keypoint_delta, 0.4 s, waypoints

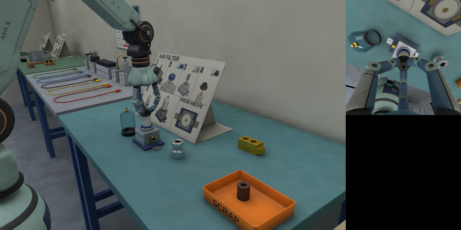R -112 309 896, 0 100 0, 52 0 -85, 19, tips 0 -16 146, 15 9 146, -17 10 146. Base. Camera 439, -2 35 94, 100 6 0

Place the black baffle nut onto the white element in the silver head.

R501501500518500490480500509t500514493i480493489m517487489 B500500500
